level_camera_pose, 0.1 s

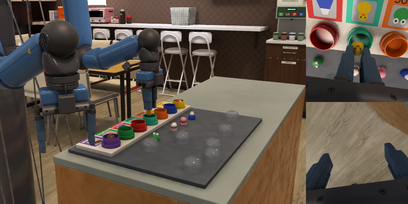R -189 286 702, 0 100 0, 93 0 38, 94. L -12 332 1147, 1 100 -1, 55 1 83, 16. Base. Camera 1226, 0 27 96, 100 1 0
R453572425500600500593500538094 L497583537501600499555501583016 B500500500

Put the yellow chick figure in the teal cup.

L497583538501600499555500583015
